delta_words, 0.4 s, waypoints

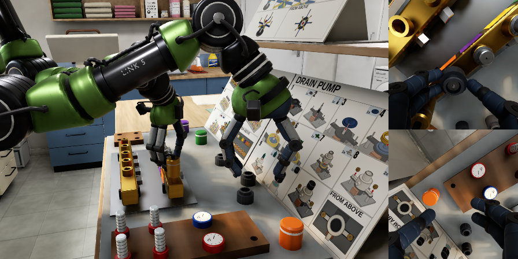R 101 214 473, 0 100 0, -97 0 24, 50, tips 0 -34 145, 12 33 147, -12 33 146. L -66 283 689, 0 100 0, 56 0 83, 33, tips 0 28 145, 12 -23 147, -12 -22 147. Base. Camera 377, -1 30 95, 100 2 0

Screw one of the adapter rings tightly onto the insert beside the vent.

R away 1 tipaway 0 open 1t500500500i500500500m500500500 L right 0 cw 56 close 21t500480494i500516494m500515495 B500500500
